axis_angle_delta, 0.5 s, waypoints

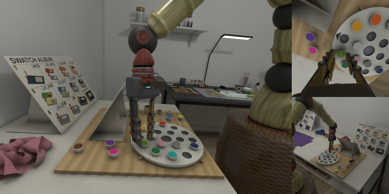R 467 351 66, -13 10 -99, -59 -81 0, 33. Base. Camera 334 701 299, 35 -89 -28, -92 -38 8

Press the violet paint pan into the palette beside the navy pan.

position: 7.4 3.4 1.1; rotation: -0.59 -0.81 0.00 14.1; gripper: 3.6
base: 0.0 0.0 0.0
